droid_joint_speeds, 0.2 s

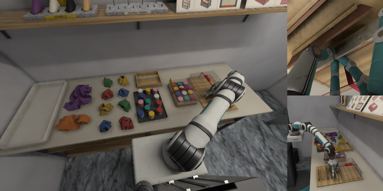R joints 55 73 44 10 57 -61, 526 -593 50, 17 0 -98, 98 2 17, 13, tips 0 -14 147, 109 -35 133, 9 12 147, -9 12 147, -109 -35 133. Torso joints 737. Base. Camera 15 171 854, 58 -9 -81, -16 -99 0

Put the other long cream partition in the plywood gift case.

[0.00, 0.06, -0.03, 0.00, -0.03, 0.00, 0.98, 0.000, 0.010, 0.001, 0.000, 0.000, 0.000, -0.009, -0.007, 0.001, 0.004, -0.005, 0.001, 0.000, 0.000, 0.000, 0.000, 0.000, 0.000, 0.00]
